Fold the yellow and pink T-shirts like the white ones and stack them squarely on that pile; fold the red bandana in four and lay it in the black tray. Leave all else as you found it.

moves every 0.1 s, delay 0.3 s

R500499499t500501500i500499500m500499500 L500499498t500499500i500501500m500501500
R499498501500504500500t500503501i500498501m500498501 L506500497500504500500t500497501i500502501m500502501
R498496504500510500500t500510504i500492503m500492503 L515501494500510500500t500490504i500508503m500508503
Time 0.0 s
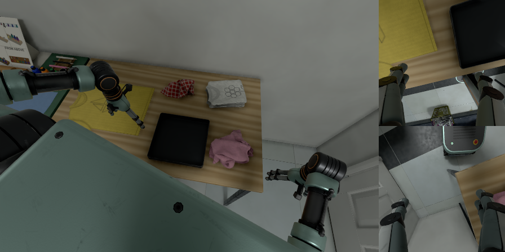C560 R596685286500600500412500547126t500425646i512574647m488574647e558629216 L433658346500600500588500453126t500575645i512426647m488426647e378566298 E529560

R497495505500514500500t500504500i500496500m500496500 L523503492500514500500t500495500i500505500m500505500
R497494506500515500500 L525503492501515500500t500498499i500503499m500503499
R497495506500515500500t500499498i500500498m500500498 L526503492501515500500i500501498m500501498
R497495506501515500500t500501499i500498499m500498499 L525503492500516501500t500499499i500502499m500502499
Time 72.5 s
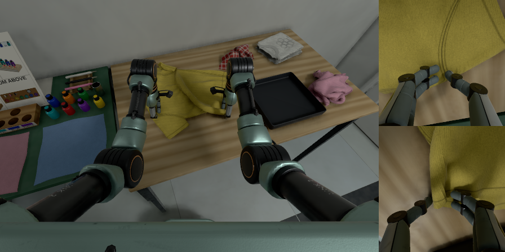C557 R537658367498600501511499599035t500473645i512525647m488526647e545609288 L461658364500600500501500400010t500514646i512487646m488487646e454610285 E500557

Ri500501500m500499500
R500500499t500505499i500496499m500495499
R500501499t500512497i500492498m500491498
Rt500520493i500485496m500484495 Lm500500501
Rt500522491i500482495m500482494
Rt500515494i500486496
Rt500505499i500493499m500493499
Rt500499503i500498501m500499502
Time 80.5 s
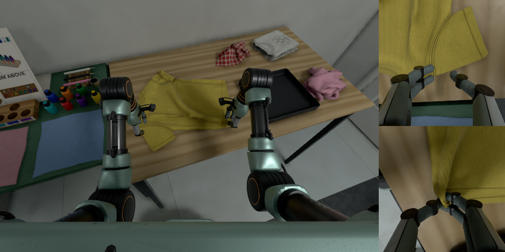C558 R538655351484599500501500600000t500497642i512506645m488503644e549620274 L450651342506599511512510401030t500524646i512477647m488477647e448624263 E500557

R491499513 B487492500
R492499512 B488492500
R493499510 B488492500
R493499509 B489493500
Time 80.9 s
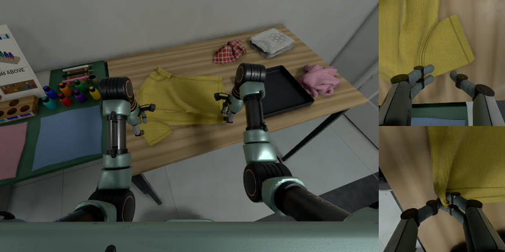C557 R535654356484599500501500600000t500497642i512506645m488503644e547617278 L450651342506599511512510401030t500524646i512477647m488477647e449624262 E500557

R494499507 B491494500
R495498506 B493495500
R496499506 B494496500
R498499504 B496498500
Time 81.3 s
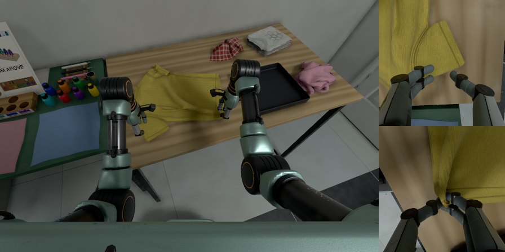C558 R532655360484599500501500600000t500497642i512506645m488503644e546613282 L450651342506599511512510401030t500524646i512477647m488477647e449624262 E500557

R499499501
R499499499
hold
hold
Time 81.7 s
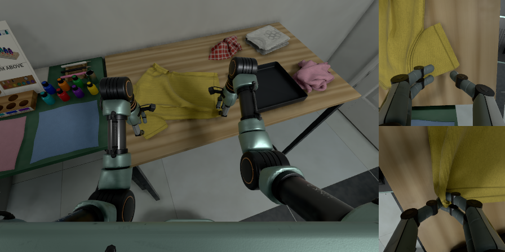C557 R530654363484599500501500600000t500497642i512506645m488503644e545612285 L450651342506599511512510401030t500524646i512477647m488477647e448624263 E500557

hold
L501499498
L504503498497502499500
L507506497494504499500t500501500i500499500m500499500
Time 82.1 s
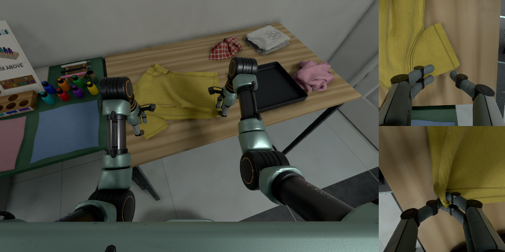C558 R530655363484599500501500600000t500497642i512506645m488503644e545612284 L450651342506599511512510401030t500524646i512477647m488477647e449624262 E500557

L508507497494504499500
L508507497495503499500
L505507497497502499500
L503506498
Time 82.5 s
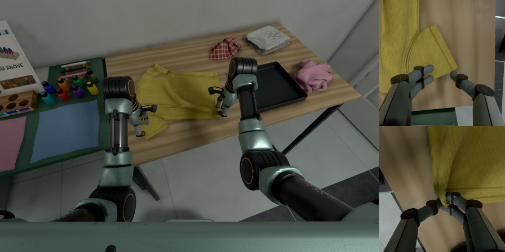C557 R530654363484599501501500600000t500497642i512506645m488503644e545612284 L452652342507600507509506401030t500524646i512477647m488477647e449624264 E500557

L501506498
L501505499
L500505499
L500504499
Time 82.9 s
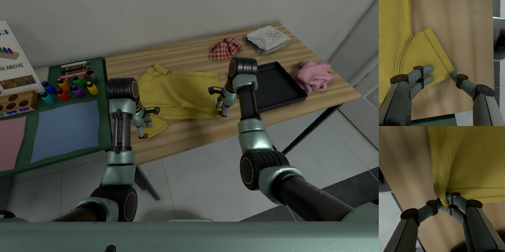C558 R530654363484599501501500600000t500497642i512506645m488503644e545612284 L454656341508600502506501400032t500525646i512476647m488476647e450623264 E500557

hold
hold
L500501499t500499500i500501500
Lt500494498i500505499m500504499
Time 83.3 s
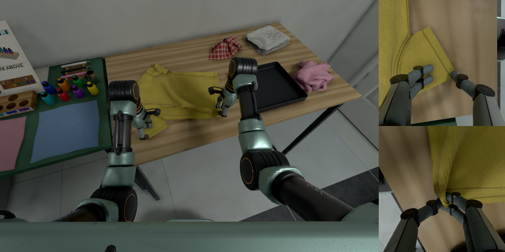C557 R530655363484599500501500600000t500497642i512506645m488503644e545612284 L454658341508600502506501400032t500525646i512476647m488476647e450624264 E500557

Lt500485495i500511497m500511497
Lt500478491i500517494m500517494
Lt500481492i500516494m500516495
Lt500490496i500510497m500510497
Lt500499502i500503501m500503501
Lt500501502i500501501m500501501
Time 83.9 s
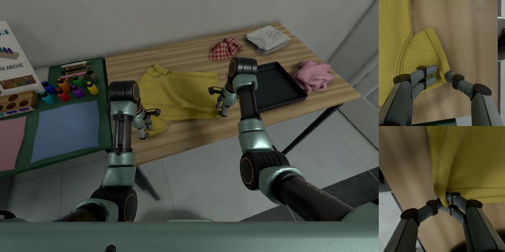C557 R530655363484599500501500600000t500497642i512506645m488503644e545612284 L454658341508600502506501400015t500515643i512483645m488482645e450624263 E500557

Lt500502502i500501501m500501501
Lt500502502
Li500500501m500500501
Lt500499501i500502500m500501500
Lt500494498i500505498m500505499
Lt500491496i500508497m500507497
Lt500488494i500511496m500511496
